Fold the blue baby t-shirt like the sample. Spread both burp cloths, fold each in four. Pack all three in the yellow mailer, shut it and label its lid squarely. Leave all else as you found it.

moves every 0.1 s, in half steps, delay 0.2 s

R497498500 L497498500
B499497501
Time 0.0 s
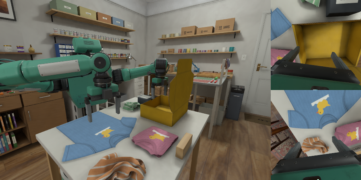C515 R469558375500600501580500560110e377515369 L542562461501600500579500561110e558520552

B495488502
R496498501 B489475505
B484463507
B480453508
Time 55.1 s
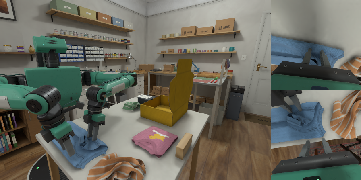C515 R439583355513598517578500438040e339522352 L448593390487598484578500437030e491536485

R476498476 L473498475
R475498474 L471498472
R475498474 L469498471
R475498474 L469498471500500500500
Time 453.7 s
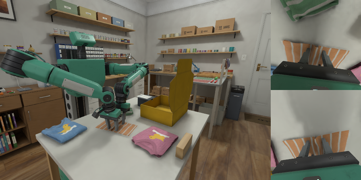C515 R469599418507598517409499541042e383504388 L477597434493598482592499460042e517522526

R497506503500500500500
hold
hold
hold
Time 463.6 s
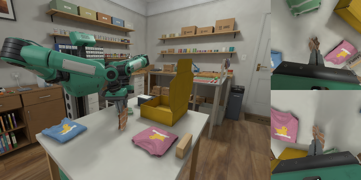C515 R480571415516598514406511532003e384493392 L486569432505598479594488469003e517505530

R507496499 L508496501499498496500
hold
R498498501
hold
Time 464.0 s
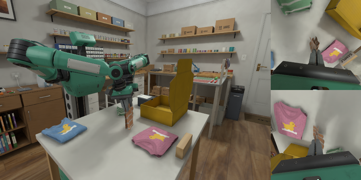C515 R489569414522597513405518527003e387494392 L494567431512597477595482473003e517503531

hold
hold
R501498504
hold
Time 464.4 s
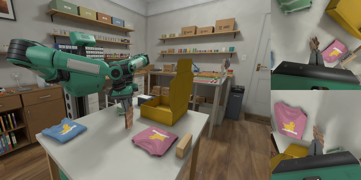C515 R489569413522597513405518527003e387494392 L494567431512597477595482473003e517503531

hold
hold
R497498503
hold
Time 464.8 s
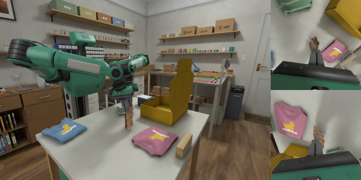C515 R489569414522597513405518527003e387494393 L494567431512597477595482473003e517503531

hold
hold
hold
hold
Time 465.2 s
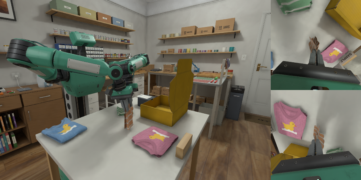C515 R489569414522597513405518527003e387494393 L494567431512597477595482473003e517503531

hold
hold
hold
hold
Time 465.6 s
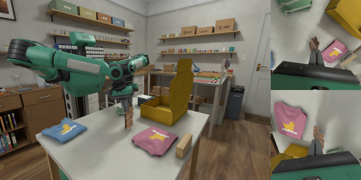C515 R489569414522597513405518527003e387494393 L494567431512597477595482473003e517503531

R493518504499500498500 L491518505499500498500
R484540506498500494500 L482538507499500496500e498512491
R475546508498500491500 L474546509498500494500e496510490
R468538509498500491500 L468536509498500491500
R462532512496500490500 L464532513496500490500
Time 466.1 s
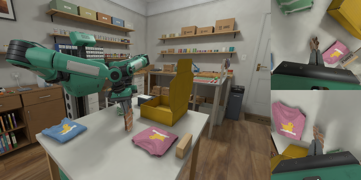C515 R488571414523597513406519527003e386495392 L493570431513596477595481474003e517504530

R459532514496500490500 L459532514496500490500
R459532514498500489500e467506489 L458534515496500490500
R458534513496498490500 L458534515497500487500
R458534513495498488500 L459534514497500487500
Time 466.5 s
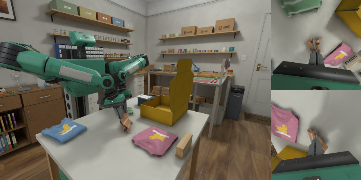C515 R480581416530595511407527527003e378497389 L485579433520595475593473474003e515505527

R458534513495500488500e460528484 L459532514498500489500
R461528513498500491500e461540483 L461528513498500491500
R464524513499500493500e463538485 L462524512498500491500
R466522513499500493500 L465522512499500493500
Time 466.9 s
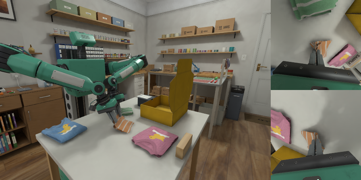C515 R471588419538592508410535525003e370500386 L476587436528592473590465475003e512506522

R469520513498500491500e468528491 L468518512498500494500
R474518509496500493500e471534491 L474514512496500493500
R480512507498500494500e475534493 L479512510498500494500
R488506505 L488506505499500496500
